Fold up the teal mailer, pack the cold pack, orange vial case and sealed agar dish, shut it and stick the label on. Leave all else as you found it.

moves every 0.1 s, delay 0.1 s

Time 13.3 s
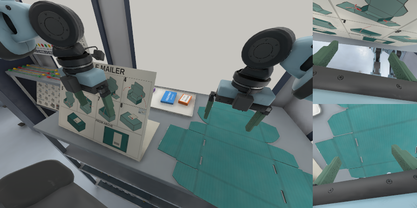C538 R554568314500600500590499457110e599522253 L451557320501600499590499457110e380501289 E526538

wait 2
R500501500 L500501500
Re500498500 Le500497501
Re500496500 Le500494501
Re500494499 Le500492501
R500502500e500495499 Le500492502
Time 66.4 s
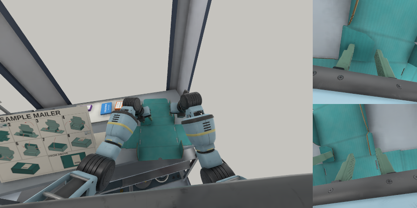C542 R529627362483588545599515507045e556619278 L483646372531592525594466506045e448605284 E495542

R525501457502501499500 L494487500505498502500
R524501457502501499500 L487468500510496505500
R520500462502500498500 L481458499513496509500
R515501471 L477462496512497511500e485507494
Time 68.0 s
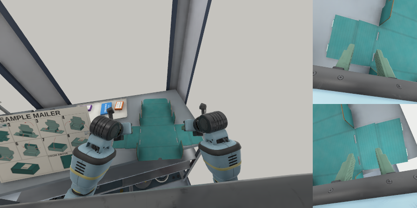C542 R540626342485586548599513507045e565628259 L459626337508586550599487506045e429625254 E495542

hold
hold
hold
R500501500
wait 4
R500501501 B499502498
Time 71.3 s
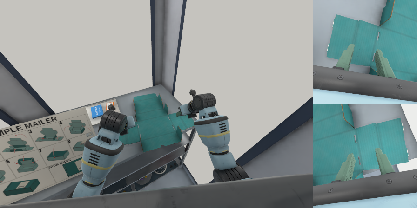C542 R535627368474586543594513530045e566618280 L458626344496586550595487530045e436624259 E495542

R499500503 B498504495
hold
R500500501
hold
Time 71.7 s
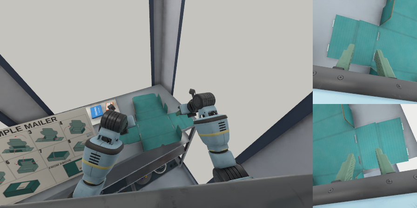C542 R535627369474586543594513531045e566618281 L458626344496586550594487530045e436623259 E495542

hold
hold
R505504501499500499540 L495505499499500500540
R511509503498500498540 L492510498497500500540
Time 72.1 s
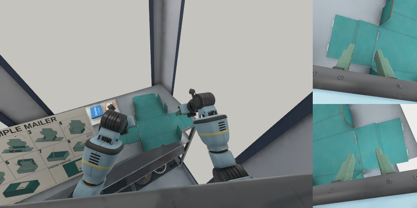C542 R536628370475587542594512531055e566617281 L457627344496587549594488531055e436624259 E495542

R513511504498500498540 L490512497496501501540
R513511504498500498538 L490511497497501501538
R513511504497500498500 L489512497497500500500
R513510504497500498500 L490512497497500500500
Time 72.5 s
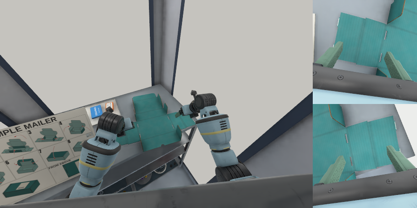C542 R541632371478589539595510530100e569617282 L453632343495589545595489530100e433624257 E495542

R512510504498500498500 L490511497497501501500
R512511503498500498500 L490511497497501501500
R513511503498500497500 L490511497497500500500
R512511504498500497500 L491511497496500500500
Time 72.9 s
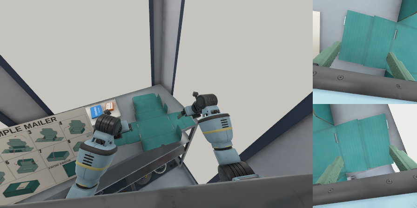C542 R547637373481591536595508530100e571616283 L448637341495591541595491530100e430625255 E495542

R512512504497500498500 L491513498496500501500
R510514503496500498500 L492515498496500500500
R506518502495500498500 L495518499495501499500
R501520500495500498500 L499521500494501499500
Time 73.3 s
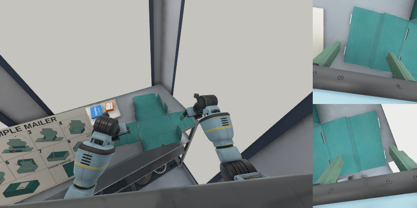C542 R551645374484594530595507530100e572614285 L445644341496594534595493530100e429625254 E495542

R498518499496500498500 L502518500495500499500
R497513499497500499500 L503513500497500499500
R494506498 L506506502
R492502498 L508502503
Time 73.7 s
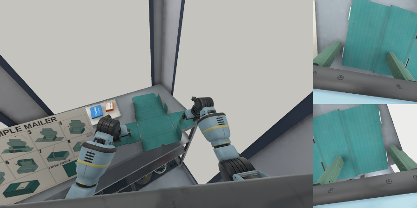C542 R549649374485595527595506530100e571614286 L446649341496595530595495530101e430625255 E495542

R494501499 L508502502
hold
R497501499
hold
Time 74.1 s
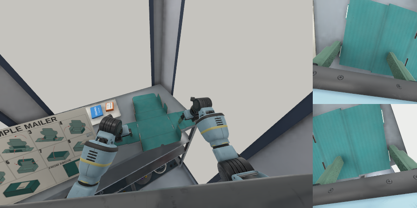C542 R549649373486595527595505529101e571614285 L447649341495595530595496530102e431625255 E495542

hold
R497502499
hold
R497503499
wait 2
R495491499500500505500 L507491502504500495500
R494481498501500509500 L508480502507500493500
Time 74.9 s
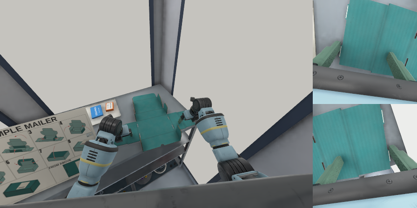C542 R549649373486595527595505529102e571615285 L447649341495595530595495530102e431625255 E495542

R489474497504500509500 L512473503508500494500
R485476494505500506500 L516475504507500497500
R481479494505500504500 L519477505507500499500
R480485494504500504500 L521481505506500499500
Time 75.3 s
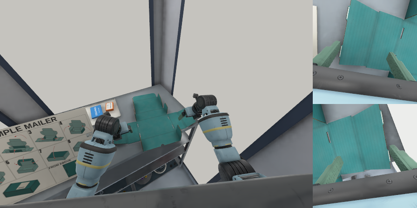C542 R546638373480592534595510529102e571616284 L450638342497592539595490531102e432625256 E495542

R484493495 L517490504504501498500
R492501497 L509499502
R501510501497499503500 L499509499499501496500
R508517503495499502500 L492516497497501496500
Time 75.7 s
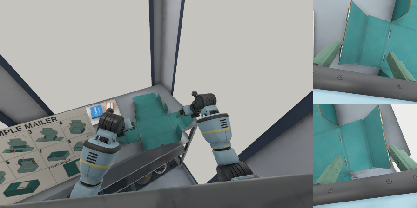C542 R543634372479590538595510529101e570616283 L453634343496590543595490530101e433624257 E495542

R510521503494499501500 L490520497495501496500
R509521503494498500500 L491520497495501497500
R509517503496499498500 L491516497496501500500
R508511503498500496500 L491511497496500503500
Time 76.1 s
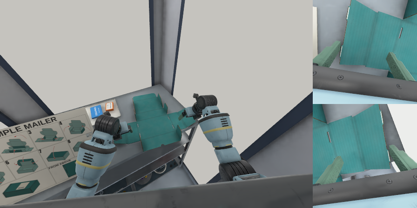C542 R549643373480593531595510530100e572615284 L448642341498593536595490530100e430625254 E495542

R507505502499500496500 L494506498
hold
R501501500500500500500
L500500499
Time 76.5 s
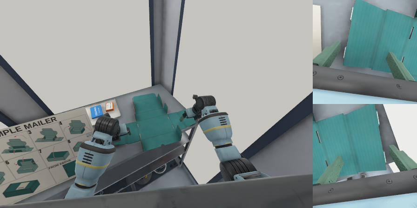C542 R551644374484594530595506530100e572614285 L446644341496594534595493530100e430625254 E495542

R500502499 L499501499
R500509500498500499500 L499509500498500500500
R500515500496500499500 L499516501496501499500
R496511499 L504511502
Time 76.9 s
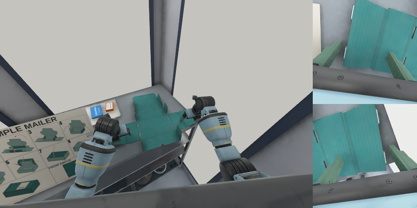C542 R551649374485595527595506530100e572614285 L445648341497595531595493530100e430625254 E495542

R492501497 L508500503500500499500
R492488497502500504500 L509487502504499498500
R493478497503500508500 L507479501506499496500
R490475496505501507500 L503485500505500496500
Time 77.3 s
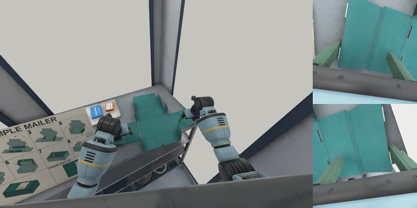C542 R548644373480593529595511530100e571615285 L448643342500594535595489530100e431625255 E495542

R485477495506501504500 L501495500
R480481494505501502500
R476485493504500501500
R474495492502500499500
